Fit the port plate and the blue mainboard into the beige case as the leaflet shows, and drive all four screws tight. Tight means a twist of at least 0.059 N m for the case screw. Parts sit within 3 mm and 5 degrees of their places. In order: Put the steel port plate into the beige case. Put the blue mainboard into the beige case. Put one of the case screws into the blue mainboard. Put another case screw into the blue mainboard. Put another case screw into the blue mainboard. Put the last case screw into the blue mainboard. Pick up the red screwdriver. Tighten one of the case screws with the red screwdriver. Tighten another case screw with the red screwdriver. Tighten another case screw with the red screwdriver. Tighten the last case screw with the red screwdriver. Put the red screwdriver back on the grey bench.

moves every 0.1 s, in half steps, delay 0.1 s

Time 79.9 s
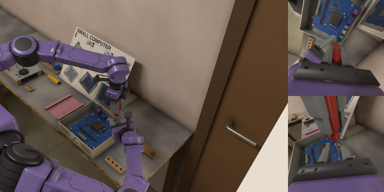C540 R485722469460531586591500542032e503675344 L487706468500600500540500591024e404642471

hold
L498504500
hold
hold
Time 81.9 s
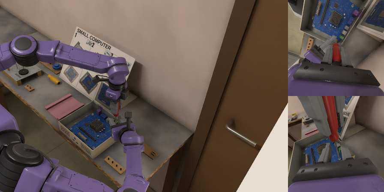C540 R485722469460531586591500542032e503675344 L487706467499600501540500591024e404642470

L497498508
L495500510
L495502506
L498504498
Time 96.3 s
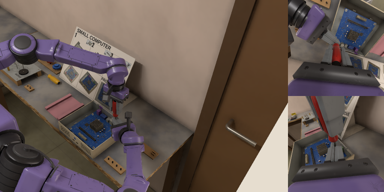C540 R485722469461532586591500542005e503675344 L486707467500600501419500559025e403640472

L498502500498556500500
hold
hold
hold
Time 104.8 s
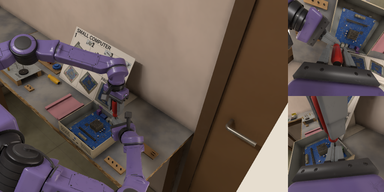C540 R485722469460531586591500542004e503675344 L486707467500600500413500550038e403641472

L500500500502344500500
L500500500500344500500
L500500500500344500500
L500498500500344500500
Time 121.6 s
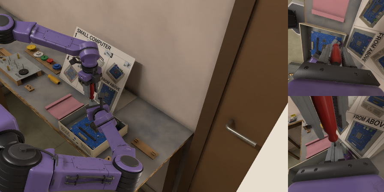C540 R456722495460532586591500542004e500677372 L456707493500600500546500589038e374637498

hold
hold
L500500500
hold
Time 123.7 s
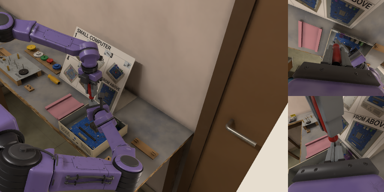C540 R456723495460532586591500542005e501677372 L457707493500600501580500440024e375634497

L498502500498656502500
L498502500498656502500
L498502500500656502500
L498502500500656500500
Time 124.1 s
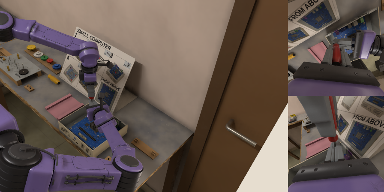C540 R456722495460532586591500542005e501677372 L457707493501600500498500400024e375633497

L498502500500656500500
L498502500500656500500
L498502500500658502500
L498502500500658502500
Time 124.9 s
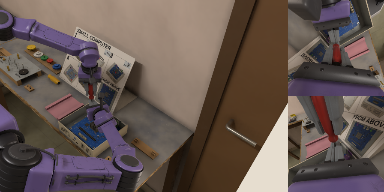C540 R456722495460532586591500542005e501677372 L457707493500600501400500502024e375632496

L498502500498652500500
L500502500500626502500
L500502500500582502500
hold
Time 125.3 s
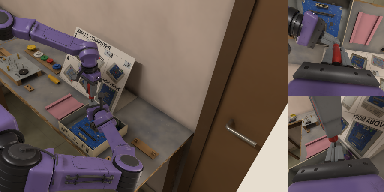C540 R456722495460532586591499542005e501677372 L456707493501600500432500573024e375632496

hold
L498502500
hold
L498502500500500500500
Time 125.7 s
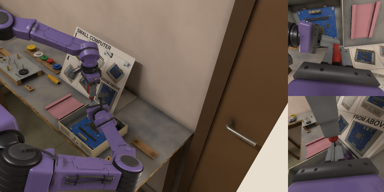C540 R456722495460532586591500542005e501677372 L457707493500600500446500584024e375632496

hold
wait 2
L500502500498498500515
L500502500498498500514
hold
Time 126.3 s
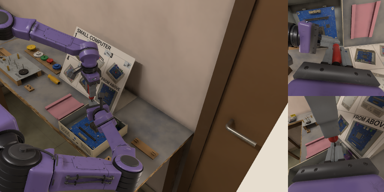C540 R456722495460532586591500542005e501677372 L456708493500600500446500584038e375632496

L500498500500500500500
L498498500500476500500
L498498500500432502500
L498498500500388502500
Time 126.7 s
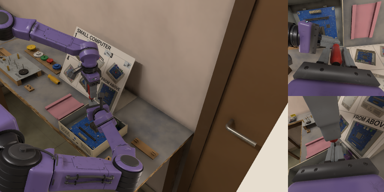C540 R456722495460532586591500542005e501677372 L456708493500600500442500581038e375632496

L500498500500360502500
L500498500502348500500
L500498500502344500500
L500500500500344500500
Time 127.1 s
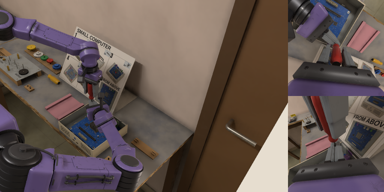C540 R456722495460532586591500542005e501677372 L456707493500600500406500533038e375632496

L500500500500344500500
L500500500500344500500
L500500500500344500500
L498498500500344500500
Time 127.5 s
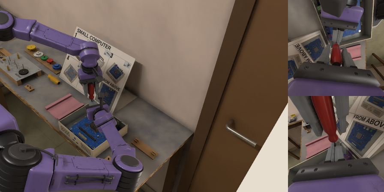C540 R456722495460532586591500542005e501677372 L456707493500600500412500452038e375633497

L498500500500344500500
L498500500500344500500
L500500500500344500500
L500500500500344502500e502500498
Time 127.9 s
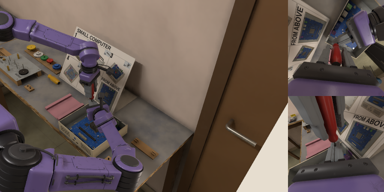C540 R456722495460532586591500542005e501677372 L456707493500600500487500401038e374634497

L500500500500344502500
L500500500500344502500
L498500500502344500500
L498500500502344500500
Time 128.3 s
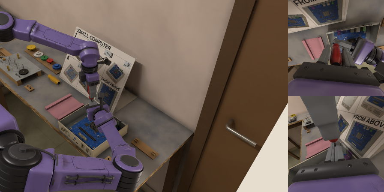C540 R456722495460532586591500542005e501677372 L457707493500600500564500424038e375634497

L498500500500344500500
L500498500500342500500
L500498500500342500500
L500498500500344502500
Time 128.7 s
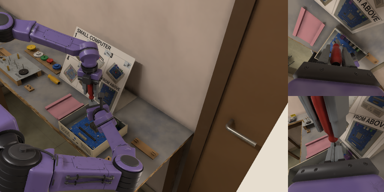C540 R456722495460532586591500542005e501677372 L456707493500600500599500486038e374635497

L500500500500344502500
L500500500500356502500
L500500498500376500500
L500500498500410500500
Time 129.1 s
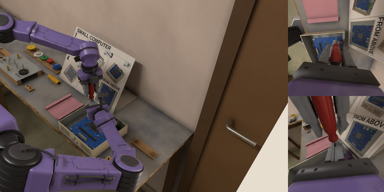C540 R456722495460532586591500542005e501677372 L456707493500600500571500570038e374636498

L498500498500446500500
L498500500500476500474
hold
hold
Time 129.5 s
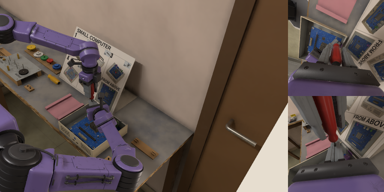C540 R456722495460532586591500542005e501677372 L456707493500600500546500589024e374636498

hold
L500500500500526500500
L500500500500570500500
L500502500500612500500
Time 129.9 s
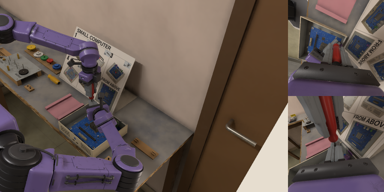C540 R456722495460532586591500542005e501677372 L456707493500600500555500583024e374636498

L500502500500640500500
L500502498500650500500
L498502498500654500500
L498502498500656500500
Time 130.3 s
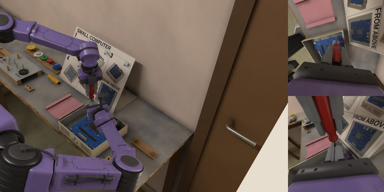C540 R456722495460532586591500542005e501677372 L456707493500600500595500532024e374635498

L498502500498656500500
L498502500498656500500
L498502500498656500500
L498502498498656500500
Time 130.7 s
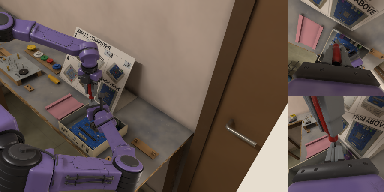C540 R456722495460532586591500542005e501677372 L456707493500600501587500451024e374634497

L500502498500656502500
L500502498500656502500
L498502498500656502500
L498502500498656502500
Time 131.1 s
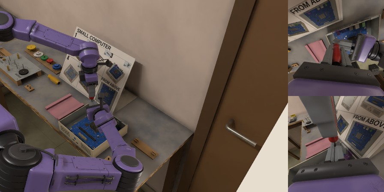C540 R456722495460531586591500542005e501677372 L457707493500600501512501401024e375633497

L498502500498658500500
L498502500498658502500
L498502500498658502500
L498502500500656502500
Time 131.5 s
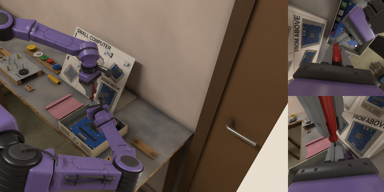C540 R456722495460532586591500542005e501677372 L457707493501600500442501418024e375633497

L498502500500656500500
L498502500500656500500
L498502500500656500500
L498502500500656502500
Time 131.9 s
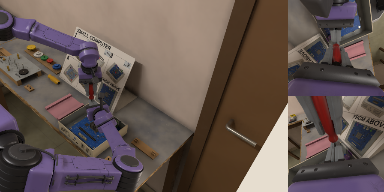C540 R456722495460532586591500542005e501677372 L456707493501600500400501498024e375632496

L498502500500656502500
L498502500500646502500
L498502500500624500500
L498502500500592500500
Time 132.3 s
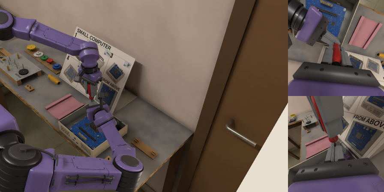C540 R456722495460532586591500542005e501677372 L457707493500600500423500564024e375632496

L498502500500554500500
hold
hold
hold
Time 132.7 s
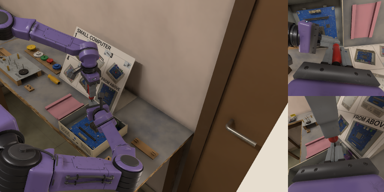C540 R456722495460532586591500542005e501677372 L456708493501600500446500584024e375632496

hold
hold
L500502500500500502515
L500502500500500502514
hold
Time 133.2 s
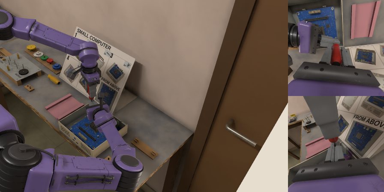C540 R456722495460532586591500542005e501677372 L456708493500600500447500585039e375632496

hold
L500498500500474500500
L500498500500430500500
L500498500500386500500
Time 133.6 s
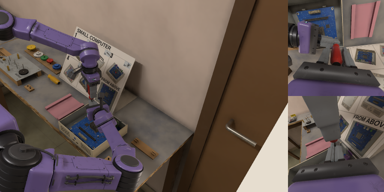C540 R456722495460532586591500542005e501677372 L456708493500600500445500584038e375632496

L498498500500360500500
L498498500500348500500
L498500500500346500500
L500500500500344500500
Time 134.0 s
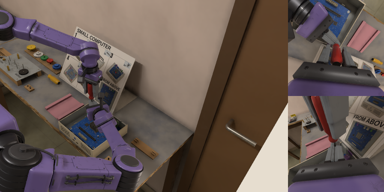C540 R456722495460532586591500542005e501677372 L456708493500600500403500524038e375632496

L500500500500344500500
L500500500500344500500
L500500500500344500500
L500500498500344500500
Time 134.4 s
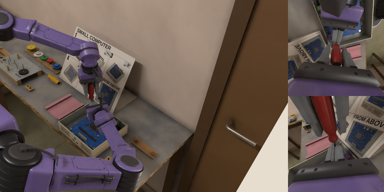C540 R456722495460532586591500542005e501677372 L456708493500600500412500453038e375633497

L500498498500344500500
L500498500500344500500
L498498500500344500500
L498500500500344502500
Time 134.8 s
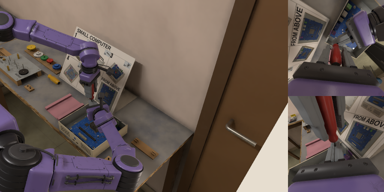C540 R456722495460532586591500542005e501677372 L457707493500600500486500401038e375634497

L498500500500344502500e502498498
L500500500500344502500
L500500500502344502500
L500500500502344500500
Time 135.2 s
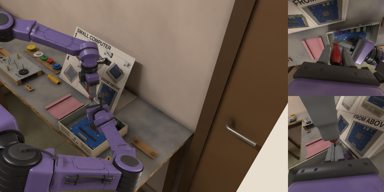C540 R456722495460532586591500542005e501677372 L456707493500600500564500423038e375634497

L498500500502344500500
L498500500500344500500
L498500500500344500500
L500500500500344500500
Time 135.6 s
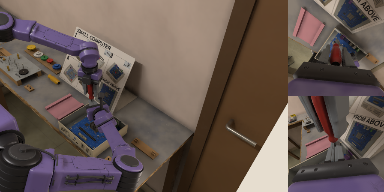C540 R456722495460532586591500542005e501677372 L456708493500600500599500485038e374634497

L500500500500344500500
L500500498500354500500
L500498500500376500500
L500498500500410502500
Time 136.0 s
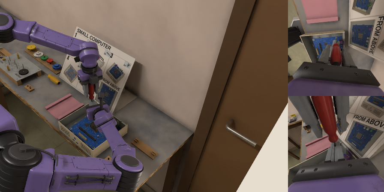C540 R456722495460532586591500542005e501677372 L456708493500600500578500563038e374635498

L500498500500446502500
L500500498500476500474
L500500498500492500500
hold
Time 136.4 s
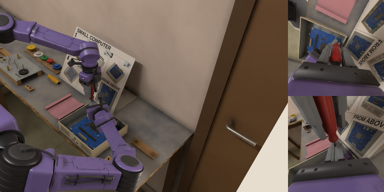C540 R456722495460532586591500542005e501677372 L456707493500600500547500588029e374636498

hold
L498500500500524500500
L498502500498570500500
L498502500498612500500
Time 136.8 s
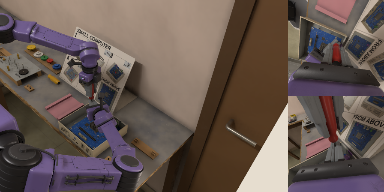C540 R456722495460532586591500542005e501677372 L456707493500600500556500583024e374636498

L498502500498640500500
L500502498500650500500
L500502498500654500500
L500502498500656500500
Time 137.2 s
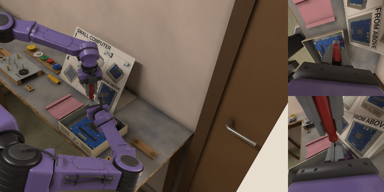C540 R456722495460532586591500542005e501677372 L456707493500600500595500532024e374635498

L498502498498656500500
L498502500498658500500
L498502498498658500500
L498502498500658500500
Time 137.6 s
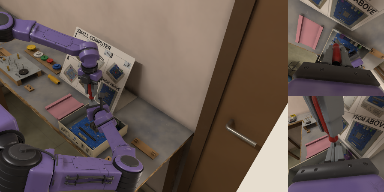C540 R456722495460532586591500542005e501677372 L456707493501600500581500442024e374634497

L498502498500656502500
L498502498500656502500
L498502500498656502500
L498502500498656502500
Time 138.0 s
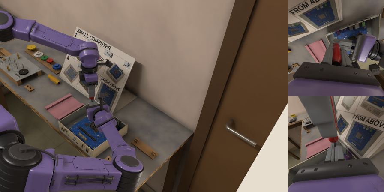C540 R456722495460532586591500542005e501677372 L457708493501600501522501402024e375633497

L498504500498656502500
L498504500500656502500
L498504500500656502500
L498504500500656502500
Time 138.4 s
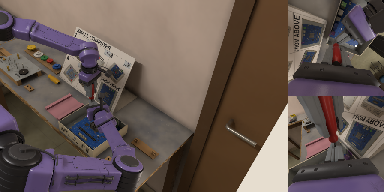C540 R456722495460532586591500542005e501677372 L457708493501600501434501425024e375632497

L498504500498656502500
L498504500498656502500
L498504500500658500500
L498504500500638500500
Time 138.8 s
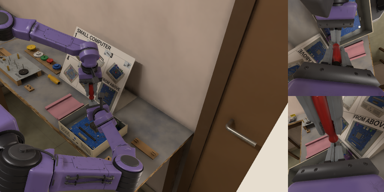C540 R456722495460532586591500542005e501677372 L457708493501600500400501498024e375632496

L498504500500602500500
L498504500500560502500
L500504500500530502500
hold
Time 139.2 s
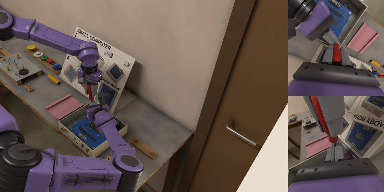C540 R456722495460532586591500542005e501677372 L456708493501600500408501539024e375632496

hold
hold
L498504500
hold
R498500500500500502532 L498504500500498500500
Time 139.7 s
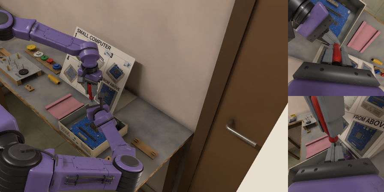C540 R456722495460532586591500542005e501677372 L457708493500600500409500542024e375632496

L498504500500494502500
L498496500500490502500
L498480500
R498500498 L496462496498470502500
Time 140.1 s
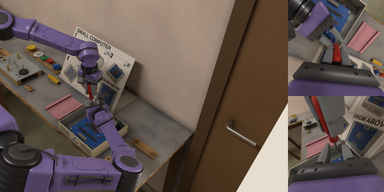C540 R455722495460531586591501542037e501677372 L456708493501600500408500540024e375632496

R491500489 L491444487500430502500
R475498469 L479448470500390500500
R453498447 L459464446500364500500
R437500428 L445482426500354500500
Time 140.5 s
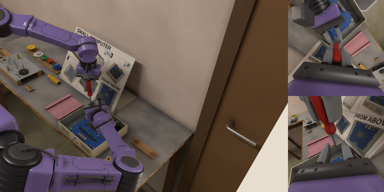C540 R454722493460531586591501542037e501677371 L455700490500600500400500504024e374629496

R424500416 L436492413500352500500
R422500412e513476469 L432496411500350502500
R422500412e509484471 L432498411500350502500
R433500423 L441502420500348502500
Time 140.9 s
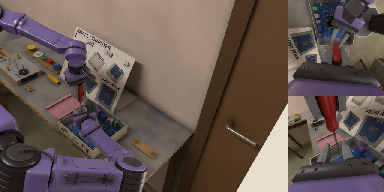C540 R441722478460531586591500542037e504672366 L444699476500600500434500425024e365625498

R449500441 L456510439500348500500
R465498463 L472520461500348500500
R482500480 L486530481500350500500
L495530491500350500500
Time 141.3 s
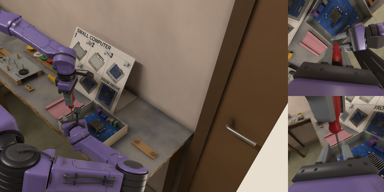C540 R434722471460531586591500542037e504671363 L438701468500600500509500400024e363626499

R498502498500500500500 L498522498500350500500
L500512498500350500500
L500504500500350500500
L498502500500350500500
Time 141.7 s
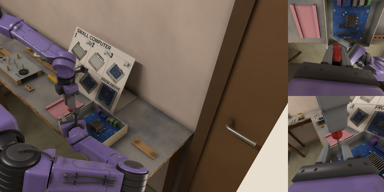C540 R434722470460531586591500542037e504671363 L438704467500600500578500437024e364629500

L500500500500348500500
L500498500500372500500
L500498500500416502500
hold
